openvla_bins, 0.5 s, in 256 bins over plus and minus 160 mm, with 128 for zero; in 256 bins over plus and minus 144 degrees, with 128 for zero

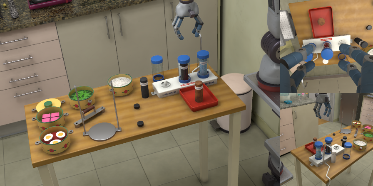R 207 -256 1829, 10 82 56, -97 19 -12, 49, tips 19 -32 147, 18 32 147, -18 32 147, -18 -32 147. Camera 2006, -10 -82 -56

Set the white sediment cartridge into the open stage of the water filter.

121 110 156 130 143 138 99 128 128 128 128 128 128 128 128 128 128 128 128
